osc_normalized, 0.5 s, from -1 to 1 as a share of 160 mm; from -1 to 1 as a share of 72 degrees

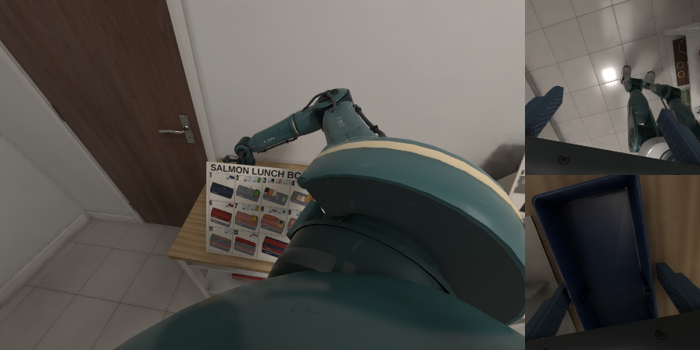R 437 -439 37, 1 1 -100, 50 -86 0, 98. L 273 331 357, 0 0 -100, 0 -100 0, 110. Base. Head -53 42. Camera 80 -67 579, 45 -59 -67, -80 -60 0

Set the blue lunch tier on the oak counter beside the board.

[0.000, 0.000, 0.000, 0.000, 0.000, 0.000, -0.04, 0.000, 0.000, 0.000, 0.000, 0.000, 0.000, -1.00, 0.000, 0.000, 0.000, 0.000, 0.000]
